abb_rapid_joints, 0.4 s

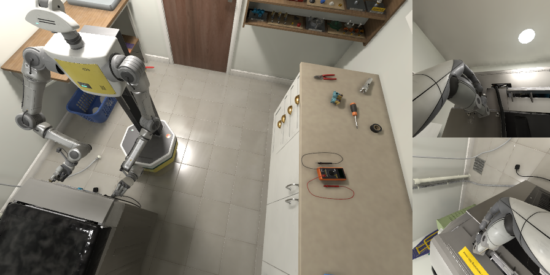R joints 37 32 -83 95 -12 -101 -89, 620 -216 -12, 94 -34 8, -7 -42 -91, 4, tips 17 35 122, 19 65 123, 7 47 80, -11 43 72. L joints 7 4 -22 65 25 60 10, 641 171 -11, 94 -34 7, -9 -41 -91, 5, tips 17 -35 122, 18 -66 124, 7 -47 80, -11 -43 71. Torso joints 821. Base. Camera 708 713 1090, -44 -7 -90, -17 99 1
T_ROB_R: MoveAbsJ [37.1,31.5,-82.8,95.1,-12.2,-100.6,-88.6], vmax, fine, tool0;
T_ROB_R: g_MoveTo 4.4;
T_ROB_R: Set_thumb [17.2,35.4,121.9];
T_ROB_R: Set_index [18.9,65.4,123.2];
T_ROB_R: Set_middle [7.0,46.6,80.3];
T_ROB_R: Set_ring [-11.0,43.2,71.7];
T_ROB_L: MoveAbsJ [7.2,4.3,-22.2,64.8,25.0,60.3,10.3], vmax, fine, tool0;
T_ROB_L: g_MoveTo 4.9;
T_ROB_L: Set_thumb [17.2,-35.5,122.2];
T_ROB_L: Set_index [18.3,-66.0,124.2];
T_ROB_L: Set_middle [6.8,-47.1,79.6];
T_ROB_L: Set_ring [-11.0,-43.3,70.9];
Set_torso [820.9];
Set_base [0.0,0.0,0.0];

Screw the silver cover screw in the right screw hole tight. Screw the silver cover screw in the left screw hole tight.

T_ROB_R: MoveAbsJ [36.9,31.9,-82.8,95.4,-12.5,-100.0,-88.3], vmax, fine, tool0;
T_ROB_R: g_MoveTo 1.7;
T_ROB_R: Set_thumb [18.2,38.4,121.9];
T_ROB_R: Set_index [18.9,62.4,123.2];
T_ROB_R: Set_middle [6.9,46.6,80.4];
T_ROB_R: Set_ring [-11.1,43.2,71.8];
T_ROB_L: MoveAbsJ [7.2,4.4,-22.2,64.8,25.0,60.2,10.3], vmax, fine, tool0;
T_ROB_L: g_MoveTo 2.1;
T_ROB_L: Set_thumb [18.2,-38.5,122.2];
T_ROB_L: Set_index [19.3,-62.0,124.2];
T_ROB_L: Set_middle [6.8,-47.5,79.2];
T_ROB_L: Set_ring [-11.0,-43.7,70.6];
